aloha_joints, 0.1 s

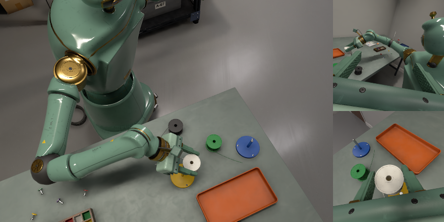R joints 88 72 -53 117 -131 72 8, 636 -315 119, 73 23 -64, 31 -95 1, 53. L joints 82 44 -10 122 -69 80 -34, 405 130 354, -12 -99 -7, -99 11 5, 110. Torso joints 126. Camera 689 -535 908, -24 39 -89, 89 45 -4
[1.425, 0.776, -0.168, 2.126, -1.210, 1.394, -0.586, 1.00, 1.535, 1.257, -0.933, 2.047, -2.295, 1.248, 0.137, 0.49, 0.126]

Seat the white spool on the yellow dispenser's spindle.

[1.425, 0.777, -0.169, 2.125, -1.210, 1.395, -0.587, 1.00, 1.492, 1.345, -0.917, 2.098, -2.278, 1.212, 0.177, 0.39, 0.126]
